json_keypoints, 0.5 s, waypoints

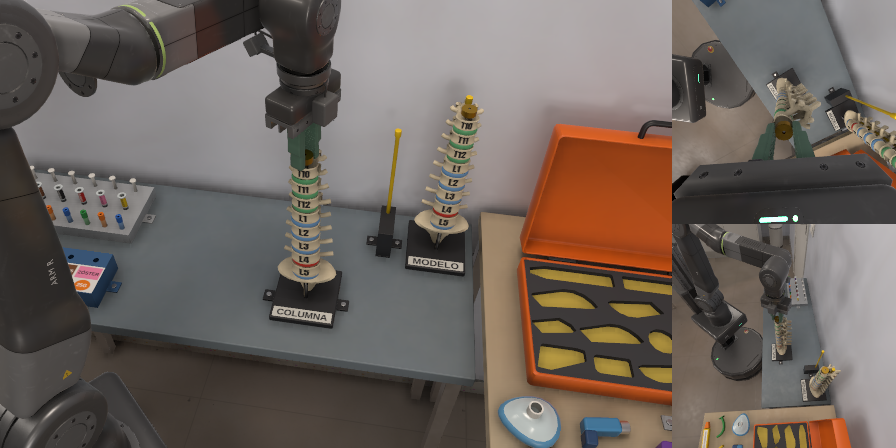R 518 67 360, 0 -1 -100, 97 25 0, 23. Base. Camera 110 -445 903, 47 50 -72, 75 -66 3
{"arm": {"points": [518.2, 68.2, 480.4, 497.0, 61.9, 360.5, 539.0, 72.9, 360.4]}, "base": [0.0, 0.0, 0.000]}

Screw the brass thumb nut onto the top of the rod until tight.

{"arm": {"points": [518.3, 68.5, 480.9, 505.9, 81.7, 360.8, 531.0, 53.6, 361.0]}, "base": [0.1, 0.0, 0.000]}
